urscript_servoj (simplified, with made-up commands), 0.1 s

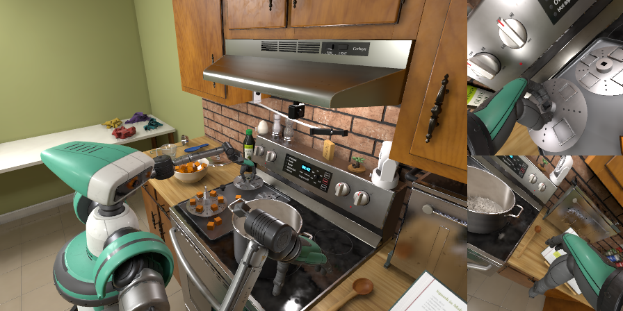R joints -50 80 111 105 95 -105 6, 330 -497 284, 0 0 -100, 100 0 0, 96, tips 15 -12 123, 21 106 124, 4 106 125, -13 107 122, -28 104 102. L joints 98 25 -83 40 79 -58 9, 753 228 56, 0 0 -100, -99 13 0, 23, tips 15 -29 124, 23 -68 125, 5 -66 124, -10 -40 58, -21 -40 53. Torso joints 230. Base. Camera -17 -777 784, 51 75 -42, 82 -57 -3
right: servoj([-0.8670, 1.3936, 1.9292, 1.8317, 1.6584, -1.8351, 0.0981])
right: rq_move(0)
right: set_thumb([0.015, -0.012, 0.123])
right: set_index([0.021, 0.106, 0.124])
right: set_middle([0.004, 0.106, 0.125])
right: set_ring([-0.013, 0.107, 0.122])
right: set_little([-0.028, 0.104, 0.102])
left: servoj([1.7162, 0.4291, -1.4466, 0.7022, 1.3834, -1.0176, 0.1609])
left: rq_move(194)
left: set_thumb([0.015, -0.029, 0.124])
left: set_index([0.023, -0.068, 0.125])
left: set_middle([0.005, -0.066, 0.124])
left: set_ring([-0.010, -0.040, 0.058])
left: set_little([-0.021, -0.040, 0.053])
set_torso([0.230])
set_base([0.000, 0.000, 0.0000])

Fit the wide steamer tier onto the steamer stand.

right: servoj([-0.8665, 1.3927, 1.9296, 1.8335, 1.6589, -1.8354, 0.0989])
left: servoj([1.7947, 0.4779, -1.4200, 0.7987, 1.3700, -1.1246, 0.2040])
left: rq_move(232)
left: set_thumb([0.020, -0.065, 0.108])
left: set_index([0.021, -0.046, 0.118])
left: set_middle([0.006, -0.049, 0.117])
left: set_little([-0.021, -0.041, 0.052])
